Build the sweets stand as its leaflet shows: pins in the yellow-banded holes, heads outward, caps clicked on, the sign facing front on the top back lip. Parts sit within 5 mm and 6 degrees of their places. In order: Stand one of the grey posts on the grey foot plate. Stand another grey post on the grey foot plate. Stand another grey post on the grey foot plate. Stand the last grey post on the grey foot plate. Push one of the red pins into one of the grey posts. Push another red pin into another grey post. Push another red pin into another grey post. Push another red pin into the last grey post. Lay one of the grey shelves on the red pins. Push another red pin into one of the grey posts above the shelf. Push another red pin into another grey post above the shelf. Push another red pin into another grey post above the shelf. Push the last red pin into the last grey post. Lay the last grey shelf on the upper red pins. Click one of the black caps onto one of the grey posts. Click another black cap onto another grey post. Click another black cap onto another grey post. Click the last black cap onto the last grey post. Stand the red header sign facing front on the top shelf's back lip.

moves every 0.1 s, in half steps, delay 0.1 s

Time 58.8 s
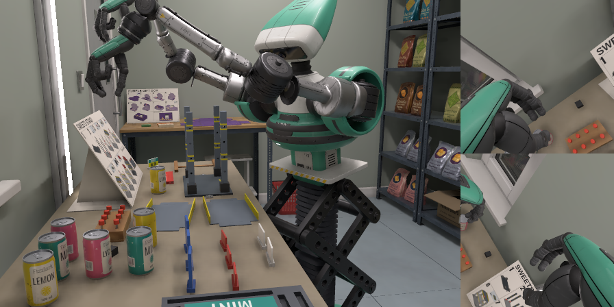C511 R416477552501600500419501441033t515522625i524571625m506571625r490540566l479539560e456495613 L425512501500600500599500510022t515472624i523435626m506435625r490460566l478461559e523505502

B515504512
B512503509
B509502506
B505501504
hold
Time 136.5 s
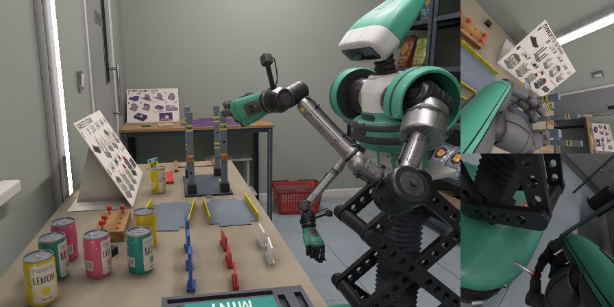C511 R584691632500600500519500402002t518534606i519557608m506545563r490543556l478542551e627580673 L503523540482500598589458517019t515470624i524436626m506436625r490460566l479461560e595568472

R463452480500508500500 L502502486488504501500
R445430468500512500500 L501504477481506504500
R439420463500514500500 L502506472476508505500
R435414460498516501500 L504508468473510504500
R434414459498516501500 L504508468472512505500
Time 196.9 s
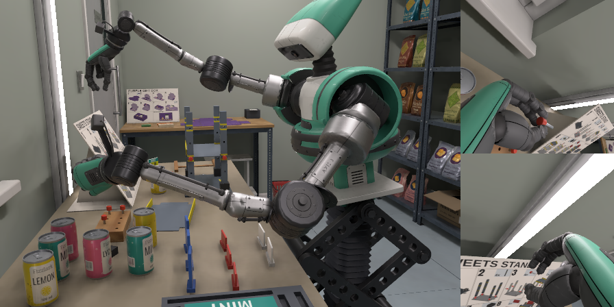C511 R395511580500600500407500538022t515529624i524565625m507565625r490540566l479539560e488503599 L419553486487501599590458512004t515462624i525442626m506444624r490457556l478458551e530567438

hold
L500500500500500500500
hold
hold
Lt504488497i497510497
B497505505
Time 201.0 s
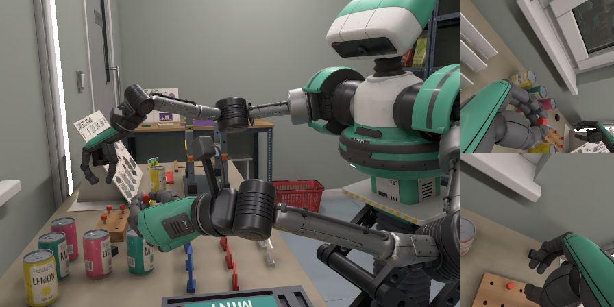C511 R418567497500600500401500513022t515529624i524565625m507565625r490540566l479539560e501534555 L465552412462500592584458535004t515463625i524442626m506445625r490457556l478458551e585566394

R500550500
R500524500
hold
hold
hold
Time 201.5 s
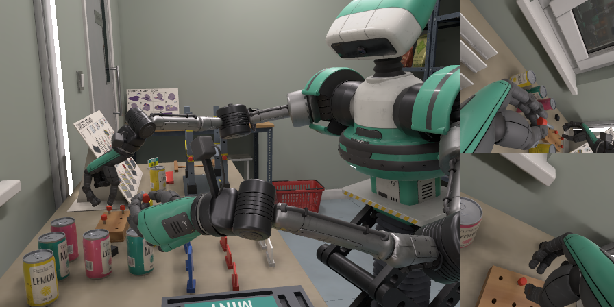C511 R417579497500600500401500513022t515529624i524565625m507565625r490540566l479539560e501538556 L465552412462500592584458535004t515463625i524442626m506445625r490457556l478458551e585567394

hold
R500518503t500502500
R501536504t500506499i499498500m499497499r500500498l500500499
R501542504t500501500i499500500m499500500r499500500l501500500
R498534501t500504499i500498500m500498500r500500499l500500499
R500526500t500502501i500497501m500497501r500500501l500500501
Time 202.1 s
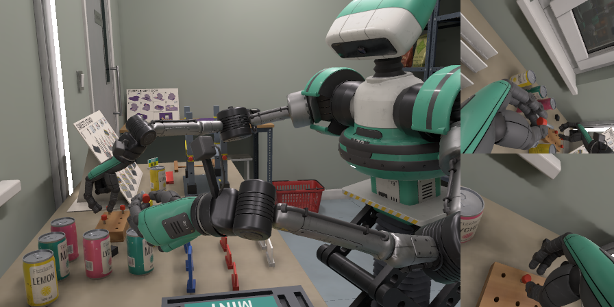C511 R417585498500600500401500513017t515532624i523565625m506564625r490540565l479539559e502540556 L465552412462500592584458535004t515463625i524442626m506445625r490457556l478458551e585567394

R500520500m500496501 Lt502488496i498510496m500503498
Rt500502501i500495500m500495500
R500504500t500505500i500493500m500494500
Rt500505500i500493500m500494500
Rt500501500i500499500m500495500
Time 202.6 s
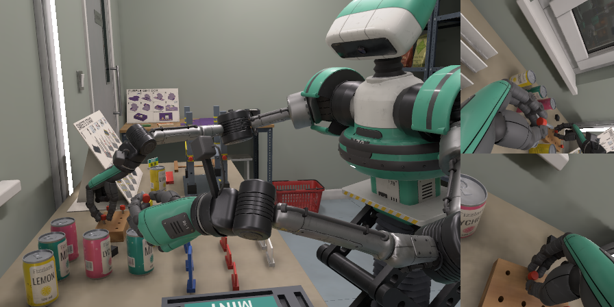C511 R417589498500600500401500513009t515535625i524559626m506558625r490540566l479539560e502542555 L465552412462500592584458535004t515463625i524442626m506445625r490457556l478458551e585567394

Rt500504498i500496498m500499499
Rt501510497i499495498m500498498r500500498l500500499
R500496500t501512496i499494498m500497498r500500497l501500497
R501478502
R503458500t501510497i499493498m500496498r500500497l501501497
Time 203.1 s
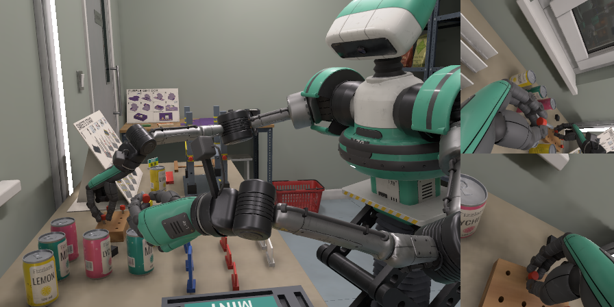C511 R417589498500600500401500513005t515536625i524558626m506556625r490540565l479539559e502542555 L465552412462500592584458535004t515463625i524442626m506445625r490457556l478458551e585567394

R500438500r500500497
R500424500500498500500i498493498r500500497l500500498e493466500
R497404500500494500500r500500497l500500498e493456500
R494390502500488500500t502510497l500500498e492452499
R491386501500484500500r500501497l500501498
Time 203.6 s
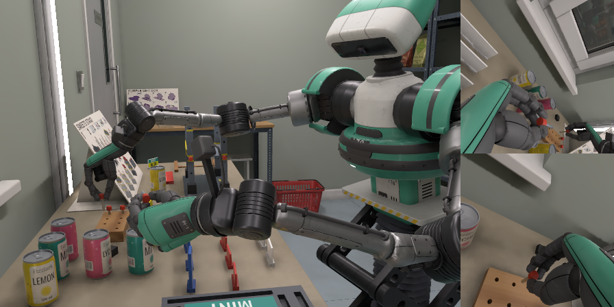C511 R417572498500600500401500511005t515537624i524558626m506556625r490540560l479540555e501535556 L465552412462500592584458535004t515463625i524442626m506445625r490457556l478458551e585566394

R491386501500482500500i498492497l500501498
R491384501500482500500t502511497l500501498
R493384500501482502500r499501498
R500384503501484502500l500501499
R510386503500484500500
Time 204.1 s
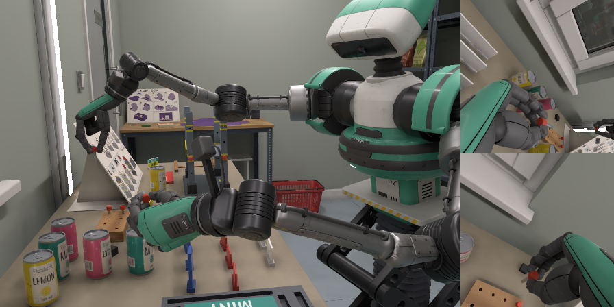C511 R415542498500600500400500496005t515537625i524557626m506555625r490541557l478541552e499523553 L465552412462500592584458535004t515463625i524442626m506445625r490457556l478458551e585567394

R526390506500484500500t502512496m499496498r500501499e504442499
R542396507500484500500e506452508
R555400512500484500500e508464519
R565406512500486500500i498491497e507470520
R571410513502486499500e510466525
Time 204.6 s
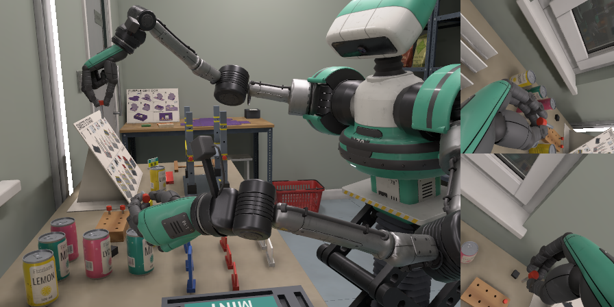C511 R423514499500600500402500481004t515537624i524558626m506555625r490543556l478542551e501510553 L465552412462500592584458535004t515463625i524442626m506445625r490457556l478458551e585566394

R573414512502486499500e511464519
R573412512502486499500e512466513 Li498510496m500502499
R574410511500486500500
R573416512500488500500
R567424511502488499500
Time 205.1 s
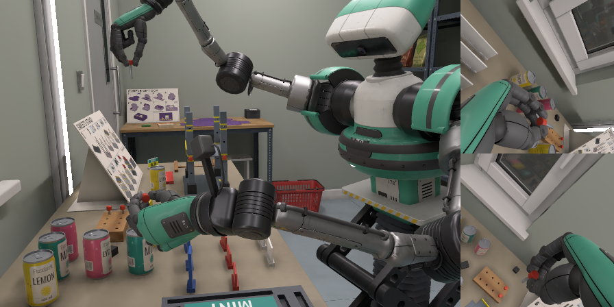C511 R441491502499600500405499468004t515537624i524558626m505555625r490543556l478542551e503501557 L465552412462500592584458535004t515463625i524442626m506445625r490457556l478458551e585566394

R552438507500490497500e516460501
R535456504500494497500e517466507
R518478504
R507492503
hold
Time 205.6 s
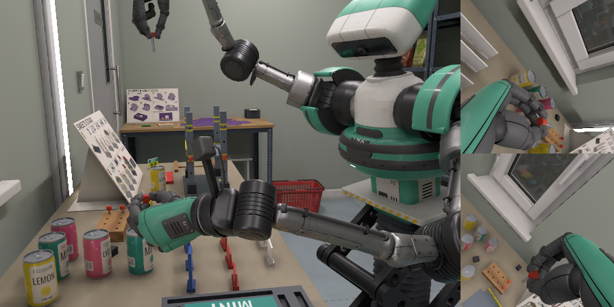C511 R453477504500600501408500462004t515537624i524558626m505555625r490543556l478542551e507493558 L465552412462500592584458535004t515463625i524442626m506445625r490457556l478458551e585567394

hold
hold
B499496498
B498488494
B496479490
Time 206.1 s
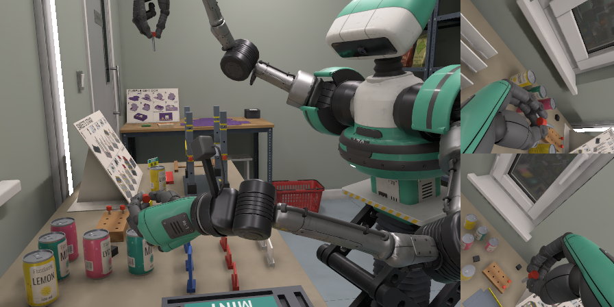C511 R454477505500600501407500462004t515537624i524558626m505555625r490543556l478542551e507493559 L465552412462500592584458534004t515463625i524442626m506445625r490457556l478458551e584566395

B495471486
B493463482
Ri498490496m501497499 B492456479
B490451477
B490447475
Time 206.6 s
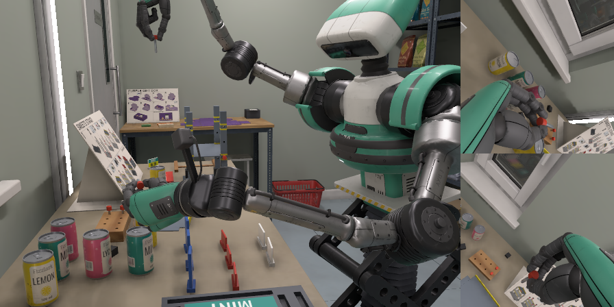C511 R451477529500600501405500467004t515537624i524558626m506555625r490543556l478542551e507493580 L457553437467500594586458530004t515463625i524442626m506445625r490457556l478458551e575566412

B489444473
B489442472
B488442472
Lt504488496 B488443472
B489445473
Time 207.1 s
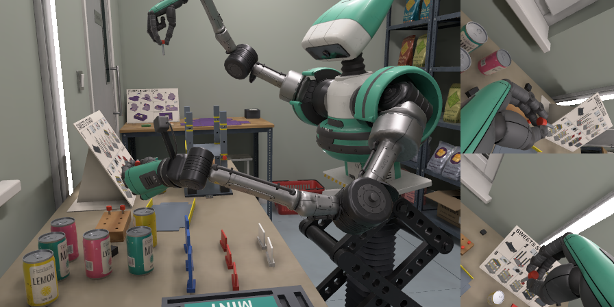C511 R449477574500600500403500477004t515537624i525557626m507555625r490543556l478542551e510493619 L446552481476500597588458521004t515463625i524442626m506445625r490457556l478458551e561566445

B490448475
B491453477
B492459480
Rt503512496 B494466483
B495474487
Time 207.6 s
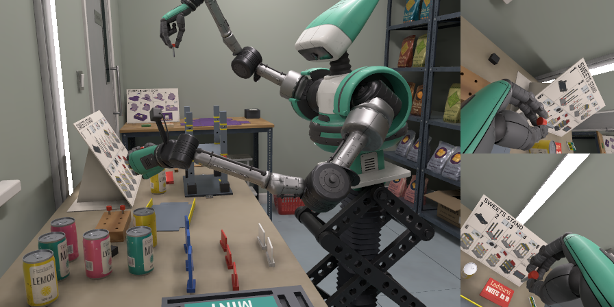C511 R451477615500600500401500485004t515537624i525557626m507555625r490543556l478542551e516493653 L440552522485500599590458514004t515463625i524442626m506445625r490457556l478458551e552567475

B497482491
B498490496
hold
hold
hold
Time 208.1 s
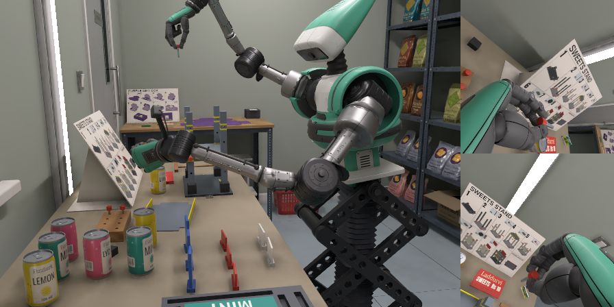C511 R453477628500600500401500488004t515537624i525557626m507555625r490543556l478542551e519493664 L439552535488500599590458511004t515463625i524442626m506445625r490457556l478458551e550567486

hold
hold
hold
hold
hold
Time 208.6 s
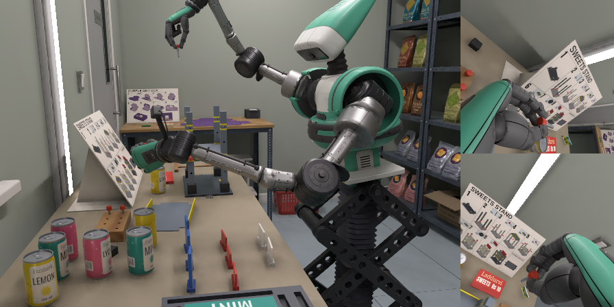C511 R453477627500600500401500488004t515537624i525557626m507555625r490543556l478542551e519493664 L439552535488500599590458511004t515463625i524442626m506445625r490457556l478458551e550566485

R501484502488494494500 L522494517
R501472509474490487500 L544490535
R502464513462486481500 L564486548
R503468515458486479500 L572484552
R501480519455490478500 L574484555500500500500
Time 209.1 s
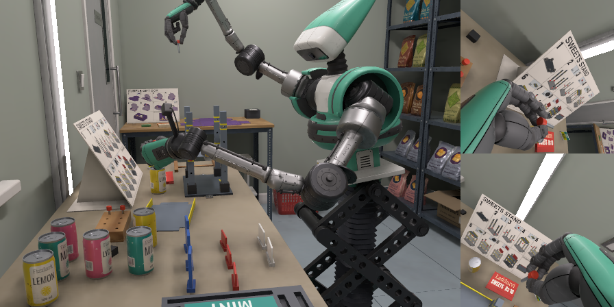C511 R453472628509598484402506481004t515537624i525557626m507555625r490543556l478542551e519490661 L447551541488500599590458511004t515463625i524442626m506445625r490457556l478458551e555569483

R502496523455494478500 L574486555
R501512529454498476500 L567486553500500500500
R500526532454502476500 L561486547
R500540532454506476500 L547488538
R502552530454508476500 L533492526
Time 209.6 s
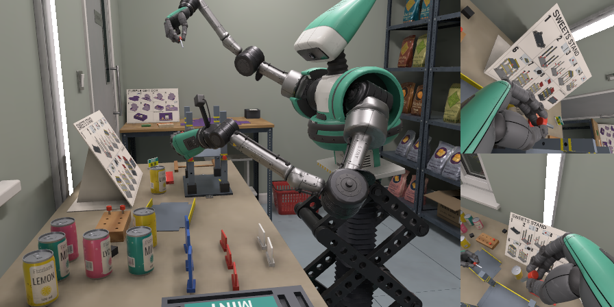C511 R454472632529580447405516472004t515537624i525557626m507555625r490543556l478542551e518493664 L465547554487500599590458512004t515463625i524442626m506445625r490457556l478458551e566572478

R504568529455510475500e507606569 L516496513
R504580529457514477500
R506594530458518476500t504512496i497490496m500498499
R506604530459518477500
R507610527465518478500
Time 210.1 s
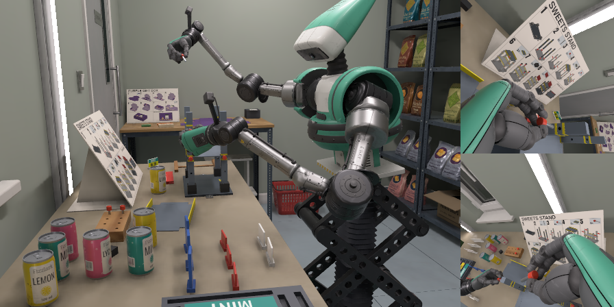C511 R455489638534546418406524475004t516537624i525558626m507555625r490543556l478542551e522522682 L470546558487500599590458512004t515463625i524442626m506445625r490457556l478458551e567572478

R506612523469518480500
R507612520473518483500e586568552
R506612518478516483500e583554541
R506612518481514484500
R506612515482512486500
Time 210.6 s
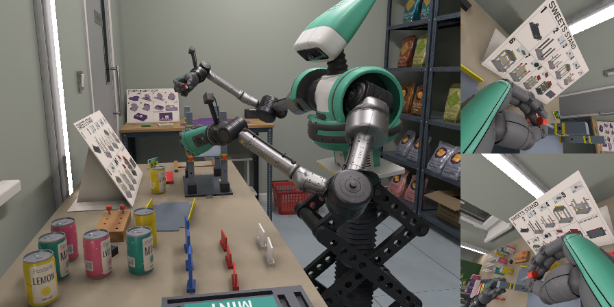C511 R457516644524517404407534483004t517537624i524558626m507555625r490543556l478542551e542543696 L470546558487500599590458512004t515463625i524442626m506445625r490457556l478458551e567572478

R505610514485512489500
R504600512487510489500
R504578509491508491500
R502554506493506493500t502512496
R501528502
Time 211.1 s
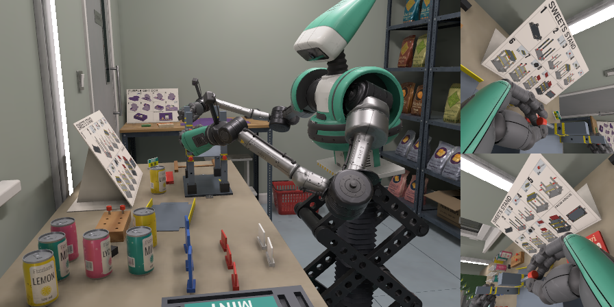C511 R457542647515502401410541487004t517537624i524558626m507555625r490543556l478542551e555554697 L470546558487500599590458512004t515463625i524442626m506445625r490457556l478458551e567572477

hold
hold
R500500490502504499500 L499498513501498502500
R499498478503506500500 L496498525501496502500
R501498477503506500500 L496498530500496500500
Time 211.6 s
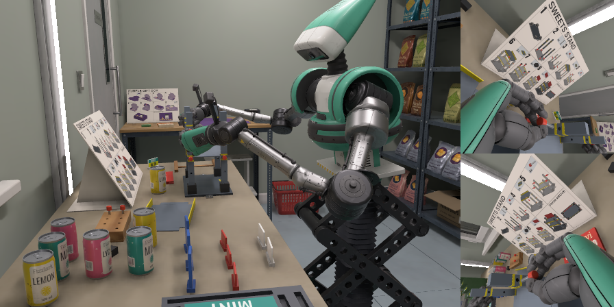C511 R457545647513500401410542489004t516537624i524558626m507555625r490543556l478542551e556556697 L469546558487500599590458512004t515463625i524442626m506445625r490457556l478458551e567572478

R500498483 L497498524500496500500
R501500487 L500498517
R502500489 L499500513
R502500489 L498500511
R502498489 L498500511
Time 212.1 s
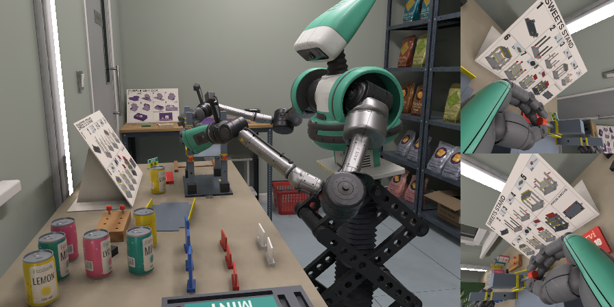C511 R457545642510501401410542491004t516537624i524558626m507555625r490543556l478542551e557556697 L469546564484500599590458514004t515463625i524442626m506445625r490457556l478458551e565574481

hold
hold
Rt501512496m500499500
hold
R502500499 L500500503
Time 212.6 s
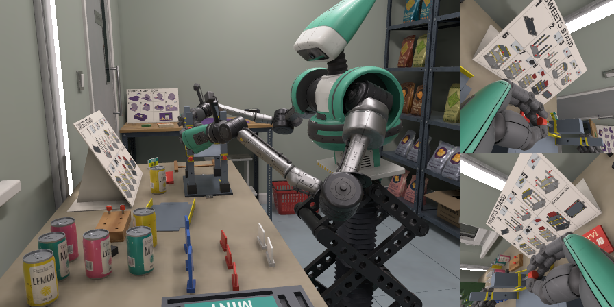C511 R457545641510501401410542491004t516537624i524558626m507555625r490543556l478542551e557556697 L468546566484500599590458514004t515463625i524442626m506445625r490457556l478458551e564574482

R502500489e502496503 L498500511
R503500480t501509497i498492497e502496503 L498498518t502491497i498508497m500502499
R504500478t501503499i499497499m500499500 L498498521t501497499i499503499m500501500
R504500478t500499500i500501500m500501500 L498500521t500501500i500499500m500499500
Rt500499500i500501500m500502500 L499500513t500501500i500499500m500498500
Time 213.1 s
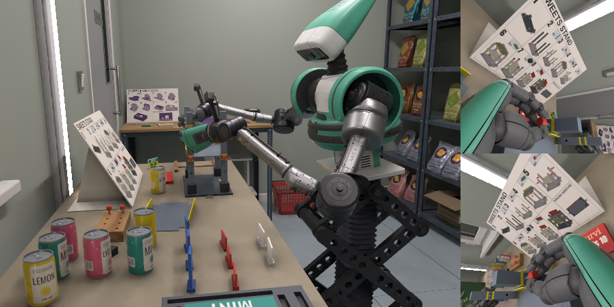C511 R458545638510501401410542491005t515537624i524558626m507555625r490543556l478542551e558556698 L468546569484500599590458514005t515463625i524442626m506445625r490457556l478458551e562575484

Rt500498500i500502500m500503500 Lt500501500i500498500m500497500
Rt500498500i500502500m500503500 Lt500502500i500498500m500497500
R500498500t500495500i500505500m500506500r500499501l500499501 L500498497t500506500i500495500m500494500r500501501l500501501
R497498512t500495500m500506500r500497503l500500503 L499500488i499495499m500494500r500501502
R492500523i499502500r500498506l501498505 L498502477i499497499r500502506l500501504
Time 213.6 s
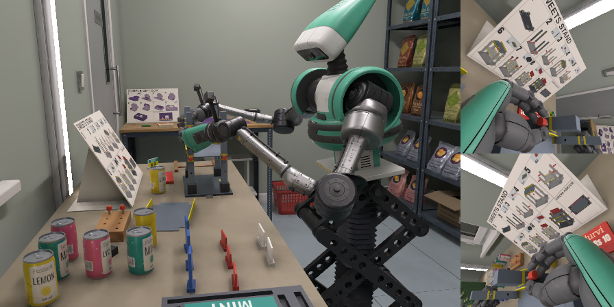C511 R458546636510501401410542491013t515533625i525562626m507560625r490542556l478542551e558556697 L468546570484500599590458514013t515467625i525438626m506440625r490457556l478458551e562576485

R483504522r500499504l500499503 L491506477i499500500r500501504l501503505
R478508511i499500499r500500503l501498505 L482508486r500501506l501502506
R480508500r500500502 L480508497r500501505e490494500
R487506492r500500502 L486504505r500501503l500499503
R496502488r500500502 L493502507r500500502l500500501
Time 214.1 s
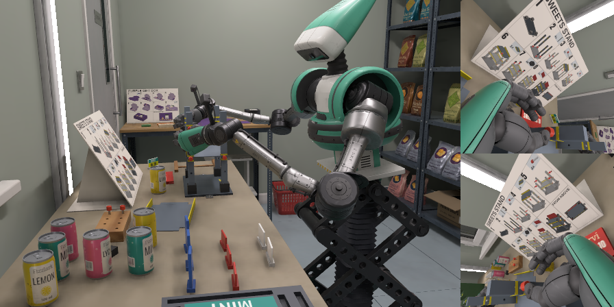C511 R454547640510501401410542491020t515529625i523564625m507564625r490540562l479539558e554557696 L465547566484500599590458514020t515471625i523436626m506436625r490459564l479461558e562574484

R502500489r500500502l500500501 L498500511r500500501l500500501
R503500493r500500502 Lt500500499
hold
R500500503r500500501 L500500497
R499498506 L503500493
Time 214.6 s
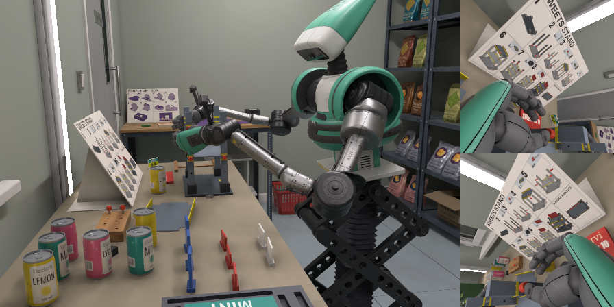C511 R453547638510501401410542491020t515529625i523565625m507564625r490540565l479539560e554557695 L464548568484500599590458514020t515471624i523436626m506436625r490460566l478461559e560574485

R498498514 L502498486
R497498520 L503498480
R497500524 L504500475
R499500523 L504500478
R499498516 L502498486
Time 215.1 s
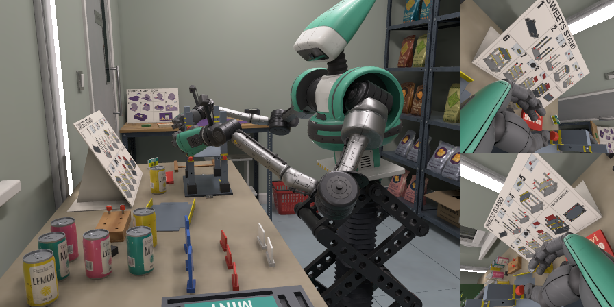C511 R453547641510501401410542491020t515529625i523565625m507564625r490540566l479539560e553557695 L464548564484500599590458514020t515471624i523436626m506436625r490460566l478461559e562574482

L501498494
hold
hold
hold
hold
R498500514 L496504471492502499500t500501500i500499499m500499500
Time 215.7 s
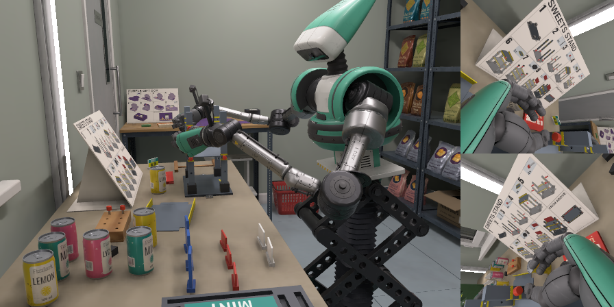C511 R453547643510501401410542492020t515529625i523565625m507564625r490540566l479539560e553557695 L464548562484500599590458514020t515471624i523436626m506436625r490460566l478461559e563573481

R496500525 L488510445481504501500i500499499
R495498528 L473516438468506503500i500499500
R498498521 L460524447458510503500
R498500514 L455526454451512503500
L453528458448510503500
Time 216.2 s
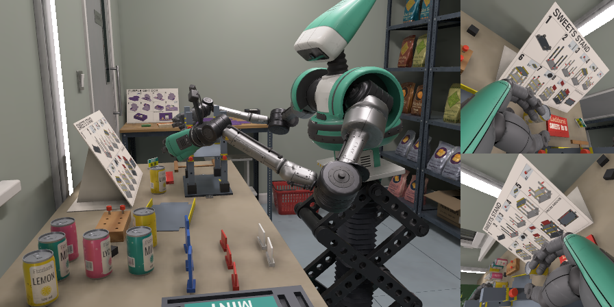C511 R452547649510501400410542492020t515529625i523565625m507564625r490540566l479539560e553556695 L458553550490524596591464519022t515472624i523435625m506435625r490460566l478461559e560567477

L453526458448510503500
L454526459451510503500
L454528459451510503500
L454530459449510504500
L455528461449510504500
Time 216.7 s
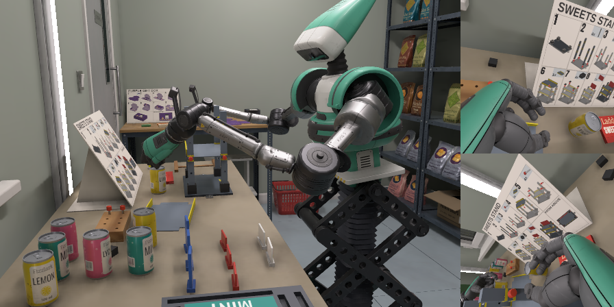C511 R452547649510501401410542492020t515529625i523565625m507564625r490540566l479539560e552556695 L446562538497564576595477523022t515472624i523435625m506435625r490460566l478461559e548556478

L454530464449510504500
L453530462451510503500
L453532462451510503500
L454532464449510504500
L456532465449510504500
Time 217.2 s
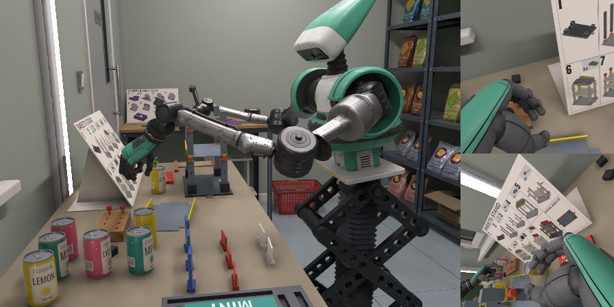C511 R452547649510501401410542492020t515529625i523565625m507564625r490540566l479539560e552556695 L434571526501591541597490520022t515472624i523435625m506435625r490460566l478461559e537547485

L458530466452510505500
L461528469456508504500
L470524475465506503500
L478518483475504503500
L490510493487502502500
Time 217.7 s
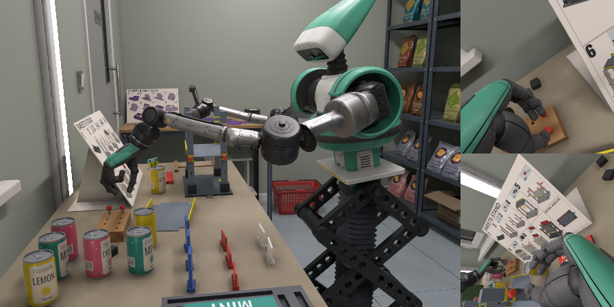C511 R452547649510501401410542492020t515529625i523565625m507564625r490540566l479539560e552556695 L424579517501600504599499514022t515472624i523435625m506435625r490460566l478461559e530542493

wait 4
L500500500
hold
L500500500
hold
hold
L505518497t500499500i500501500m500501500
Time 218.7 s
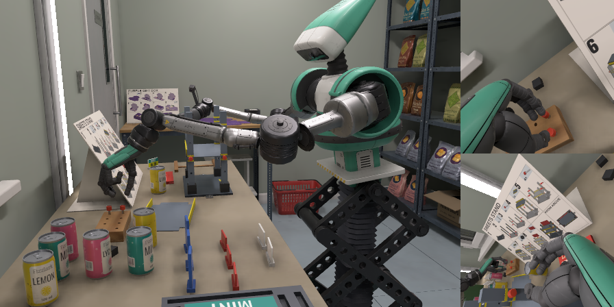C511 R452547649510501401410542491020t515529625i523565625m507564625r490540566l479539560e552556695 L423580516500600500599500514022t515472624i523435625m506435625r490460566l478461559e529541495

L510534490t501494499i500503499m500503499r500500499l501500499
L510540490t500499500i500501500m500501500r499500500l501500500e512514486
L504532495t500496499i500502499m500502499r500500499l500500499
L502526499t500498501i500503501m500503501r500500501l500500501
L501520502t500498501m500504501
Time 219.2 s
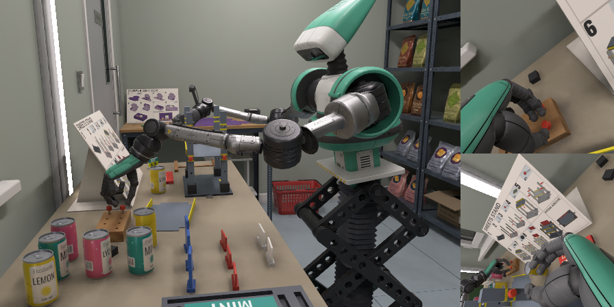C511 R452547649510501401410542491020t515529625i523565625m507564625r490540566l479539560e552556695 L425587514500600500599500514017t515469624i523437625m506437625r490460565l479461559e531544493

L501510502t500498501i500503501m500504501
Lt500496500i500506500m500505500
Lt500495500i500507500m500506500
Lt499500500i500502500m500506500
Lt500497499i500504499m500501499
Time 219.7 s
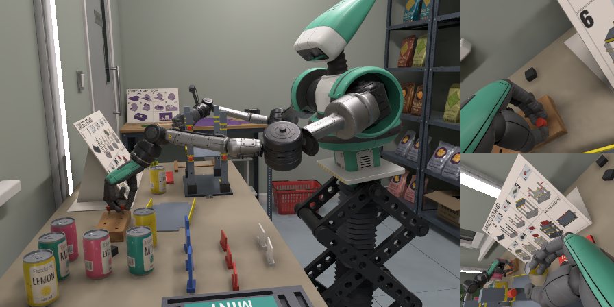C511 R452547649510501401410542491020t515529625i523565625m507564625r490540566l479539560e552556695 L425590515500600500599500514007t515466625i524442626m507444626r490460566l479461560e531545493

Lt501492497i499505498m500501498r500500499l500500499
R497498500t500499500i500501500m500501500 L500496500t501488497i499506498m499502498r500500497l501500497
R480494492512504499500 L500480500t501490497m499503498
R459488487527508496500 L500458500r500500497l501499497
R440482484535510494500 L499440498t502492498r500500497l501500497
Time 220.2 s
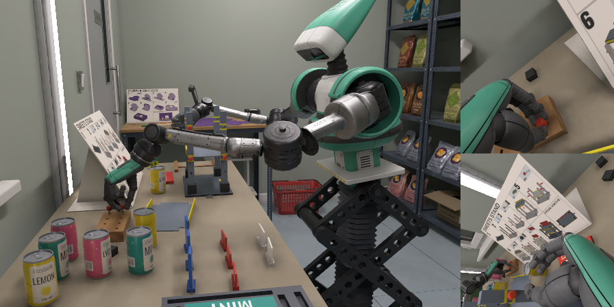C511 R450547649509504400410543494021t515529625i523565625m507565625r490540566l479539560e551555695 L425588515500600500599500514005t514464624i524443626m506444625r490460564l479461557e531545493

R431480483540512491500 L500432497504500499500r500500497l500500498
R426480479543514491500 L500436497522496499500t503492498r500500497l500500498
R424480480544514493500 L501446494539492497500
R428480478544514493500 L500460490550490494500i498506498m500502500r500499497l500499498
R433478479544514493500 L499470488553490494500
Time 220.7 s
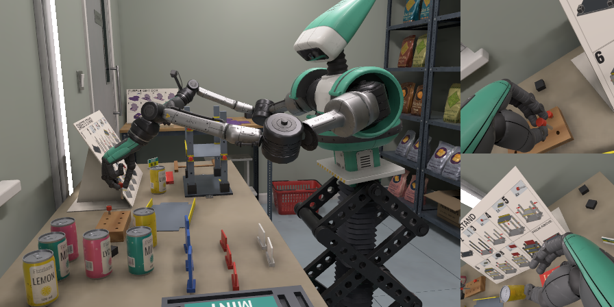C511 R432544645501538407414547518022t515528625i523566625m507565625r490540566l479539560e533544689 L425573515500599514599497517005t515464624i524443626m506445624r490460560l479461554e530540491

R443480479546514492500 L500478490553490494500
R452480480546514492500 L501478492552490497500t502491497i499507497r499499499l500499499
R462480481544514493500 L503478493552490497500
R470482482544514493500 L501478492551488496500
R480484482544514493500 L501478492553488494500r500499499e504504495
